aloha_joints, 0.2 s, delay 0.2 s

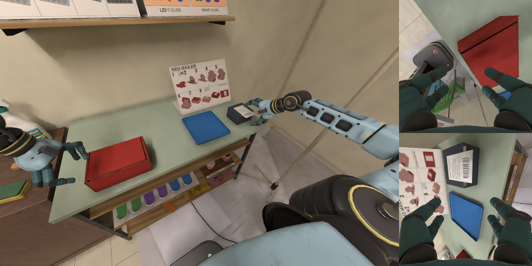R joints 99 107 -103 105 -90 41 -4, 479 -525 149, 71 1 -70, -70 0 -71, 86, tips 19 -51 131, 19 51 131, -19 51 131, -19 -51 131. L joints 95 52 -88 94 -76 86 11, 507 211 165, 0 -26 -97, 86 -50 13, 59, tips 19 38 120, 19 -37 120, -19 -38 120, -19 38 120. Torso joints 652. Base. Head -29 45. Camera 125 -20 549, 62 -36 -70, -48 -87 1
[1.659, 0.900, -1.535, 1.633, -1.325, 1.503, 0.197, 0.53, 0.019, 0.038, 0.120, 0.019, -0.037, 0.120, -0.019, -0.038, 0.120, -0.019, 0.038, 0.120, 1.727, 1.869, -1.797, 1.830, -1.564, 0.718, -0.064, 0.77, 0.019, -0.051, 0.131, 0.019, 0.051, 0.131, -0.019, 0.051, 0.131, -0.019, -0.051, 0.131, 0.652, 0.000, 0.000, 0.000, -0.506, 0.777]

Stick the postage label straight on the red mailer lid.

[1.657, 0.901, -1.536, 1.632, -1.327, 1.501, 0.195, 0.53, 0.019, 0.038, 0.120, 0.019, -0.037, 0.119, -0.019, -0.038, 0.120, -0.019, 0.037, 0.120, 1.899, 1.921, -2.100, 1.600, -1.142, 0.463, -0.651, 0.77, 0.019, -0.051, 0.131, 0.019, 0.052, 0.131, -0.019, 0.051, 0.131, -0.019, -0.051, 0.131, 0.653, 0.000, 0.000, 0.000, -0.503, 0.779]
